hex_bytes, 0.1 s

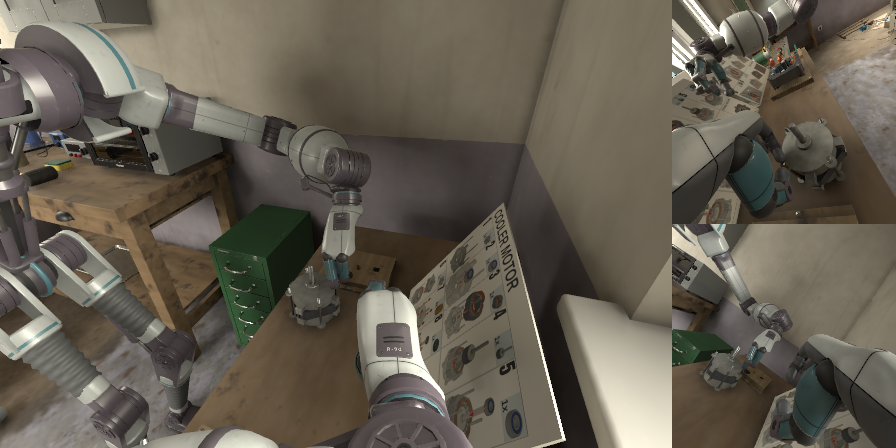R 46 365 295, 7 82 56, 10 -57 82, 19, tips 24 31 133, 25 86 135, 8 54 93. L -15 460 535, 0 100 1, 7 -1 100, 2, tips 24 -43 133, 27 -75 135, 9 -55 82. Base. Camera 535, -2 51 86, 100 4 0

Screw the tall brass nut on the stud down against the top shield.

800800800800800800D6E8008008008008008008008008007FC8138027FB7FD61BF8B800800800800800800800800800800800800
